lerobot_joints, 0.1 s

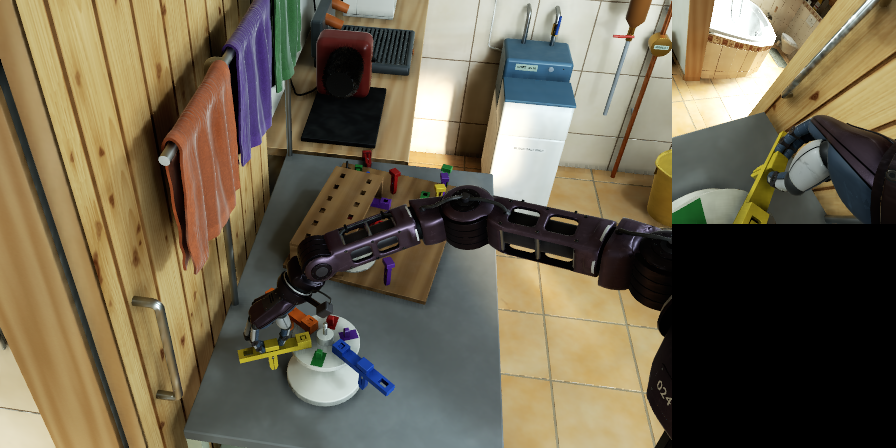R joints 80 51 -97 51 96 -39 -2, 628 -395 128, -3 1 -100, 100 3 -3, 23, tips 12 22 105, 20 57 105, 5 57 105, -9 36 47, -18 35 43. Torso joints 751. Base. Camera 709 406 1093, -18 -74 -65, -97 23 2
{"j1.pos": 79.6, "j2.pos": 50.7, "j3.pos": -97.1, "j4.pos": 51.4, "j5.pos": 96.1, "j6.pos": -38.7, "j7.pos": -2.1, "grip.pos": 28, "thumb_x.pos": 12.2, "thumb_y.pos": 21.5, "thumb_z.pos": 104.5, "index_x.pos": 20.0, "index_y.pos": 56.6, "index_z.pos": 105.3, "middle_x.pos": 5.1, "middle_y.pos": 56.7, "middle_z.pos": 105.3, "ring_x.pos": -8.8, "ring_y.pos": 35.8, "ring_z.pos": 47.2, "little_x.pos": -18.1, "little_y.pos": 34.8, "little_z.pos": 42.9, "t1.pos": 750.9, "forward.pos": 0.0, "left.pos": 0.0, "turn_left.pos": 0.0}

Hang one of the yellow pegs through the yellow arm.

{"j1.pos": 79.6, "j2.pos": 50.8, "j3.pos": -97.1, "j4.pos": 51.5, "j5.pos": 96.0, "j6.pos": -38.6, "j7.pos": -2.0, "grip.pos": 35, "thumb_x.pos": 12.2, "thumb_y.pos": 17.5, "thumb_z.pos": 104.5, "index_x.pos": 20.0, "index_y.pos": 60.6, "index_z.pos": 105.3, "middle_x.pos": 5.1, "middle_y.pos": 60.8, "middle_z.pos": 105.3, "ring_x.pos": -8.9, "ring_y.pos": 36.0, "ring_z.pos": 46.9, "little_x.pos": -17.8, "little_y.pos": 34.8, "little_z.pos": 42.8, "t1.pos": 750.8, "forward.pos": -0.1, "left.pos": 0.0, "turn_left.pos": 0.0}
